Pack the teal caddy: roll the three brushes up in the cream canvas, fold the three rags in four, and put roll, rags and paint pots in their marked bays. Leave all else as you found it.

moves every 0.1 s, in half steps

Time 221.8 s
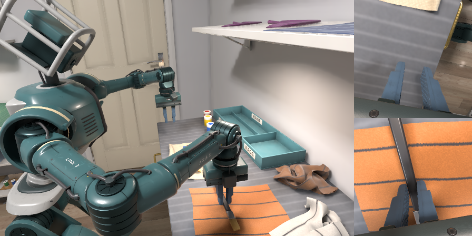C523 R526622374500600500599500513013e469571325 L486607486500600500401500487024e444569548

R494464514
R485476540
R477490569
R472498583e524496532
R471500584
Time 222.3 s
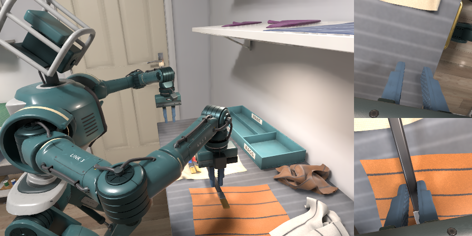C523 R521617387500600500599500513013e473569330 L486607486500600500401500487024e444569548

R471498584
R469496584
R470496582
R470498582
R471498584
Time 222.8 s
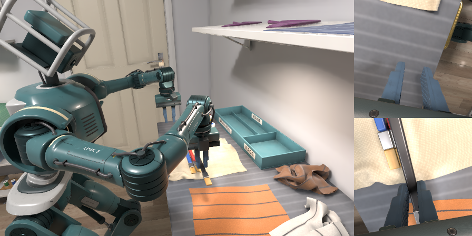C523 R513616410501600500599499513013e481569343 L486607486500600500401500487024e444569548

R471496584e525490564
R471496584501500502500
R471498579
R480502558
R490508536500500500500
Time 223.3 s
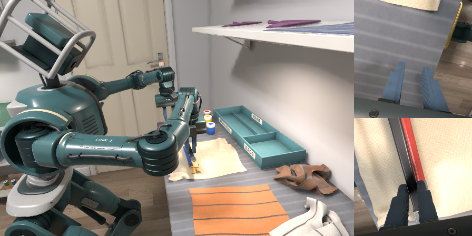C523 R506615430500600500599500513013e486569359 L486606486500600500401500487024e445570548

R495512526
R495510525
R496506516
hold
hold
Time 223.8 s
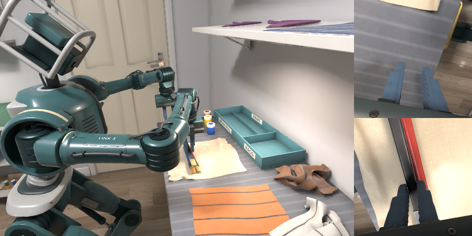C523 R505617436500600500599500513013e487570364 L486607486500600500401500487024e445570548

hold
R502506499
R504514501500498500500
R504516501
R502514501500498500500
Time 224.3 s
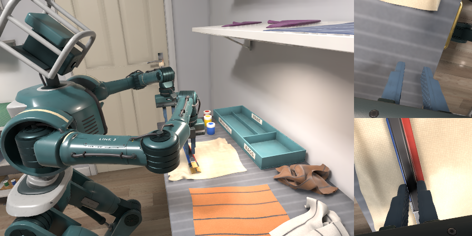C523 R506620436500600500599500514013e487571364 L486607486500600500401500487024e445570548

R502512499
R502508499
R500506500
R500506500500500500509
hold
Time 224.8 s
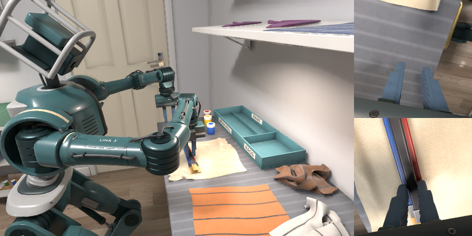C523 R506622436500600500599500515020e486572364 L486607486500600500401500487024e445570548

hold
hold
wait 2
R500498500500500500507
R499482498
R500464494500500500508
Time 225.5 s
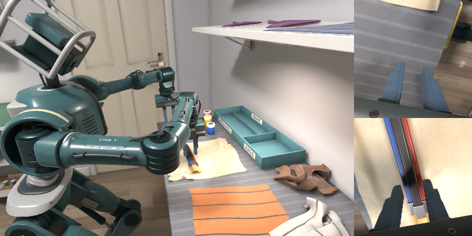C523 R506620436500600500599500515034e486571364 L486607486500600500401500487024e445570548

R500456492
R500460494
R501476496
R499492498
R500500500
hold
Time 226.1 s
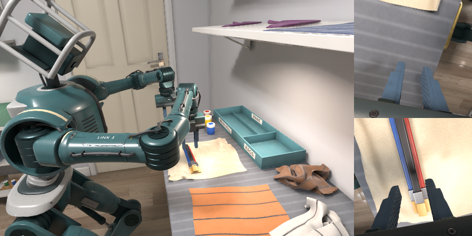C523 R506613435500600500599500514036e486568363 L486607486500600500401500487024e445570548

R500500500502502499500 L499500498500498500500
R494502493505514496500 L502504491496486495500
R490502486508526493500 L501506483493474492500
R489502483510532493500 L502508479491468490500
R489502483510534493500 L502508479490466488503
